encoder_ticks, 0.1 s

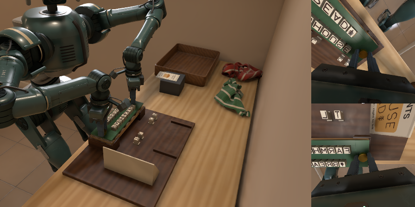R joints 90 55 -97 127 -94 84 60, 353 -192 94, 0 0 -100, 22 -97 0, 25. L joints 108 21 -115 116 -82 67 -58, 355 48 95, 0 0 -100, -54 84 0, 25. Torso joints 359. Base. Camera 782 -811 715, -29 78 -55, 92 38 6
3077,2670,941,3493,980,3009,2726,25,3279,2291,742,3370,1119,2807,1391,25,359,0,0,2048

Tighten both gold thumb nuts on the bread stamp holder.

3063,2671,954,3493,971,3013,3041,0,3263,2298,757,3373,1103,2821,1085,0,360,0,0,2048
